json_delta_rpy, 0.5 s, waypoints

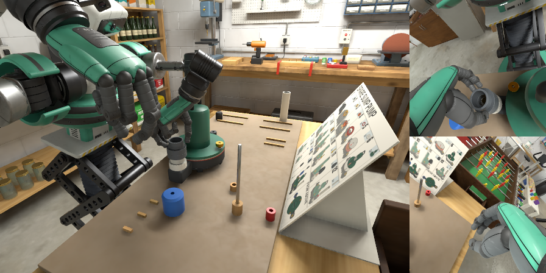R 540 -354 1125, 0 0 -100, 100 8 0, 16, tips 15 32 124, 24 63 125, 6 62 125, -10 40 66, -22 39 59. L 432 -83 964, 4 10 -99, 87 49 8, 47, tips 13 -16 124, 24 -77 126, 6 -77 125, -9 -40 58, -22 -40 54. Base. Camera 757 -577 1254, -38 81 -43, 91 41 -3

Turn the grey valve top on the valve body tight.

{"right": {"position": {"x": 0.0, "y": -0.1, "z": 0.0}, "grip": 0.17, "thumb": {"thumb_x": -0.1, "thumb_y": 0.1, "thumb_z": 0.0}, "index": {"index_x": -0.2, "index_y": 0.0, "index_z": 0.4}, "middle": {"middle_x": 0.0, "middle_y": -0.1, "middle_z": 0.0}, "ring": {"ring_x": 0.0, "ring_y": 0.1, "ring_z": 0.1}, "little": {"little_x": 0.5, "little_y": 0.1, "little_z": -0.9}}, "left": {"position": {"x": 0.7, "y": 0.4, "z": -1.2}, "rotation": {"roll": 0.4, "pitch": -0.1, "yaw": 26.9}, "thumb": {"thumb_x": 2.3, "thumb_y": 0.0, "thumb_z": 0.0}, "index": {"index_x": 0.0, "index_y": -0.3, "index_z": 0.0}, "middle": {"middle_x": 0.7, "middle_y": -0.8, "middle_z": 0.0}, "ring": {"ring_x": -0.7, "ring_y": 0.1, "ring_z": 6.1}, "little": {"little_x": 0.4, "little_y": 0.4, "little_z": 5.4}}, "base": {"forward": 0.2, "left": -0.1, "turn_left": 0.0}}
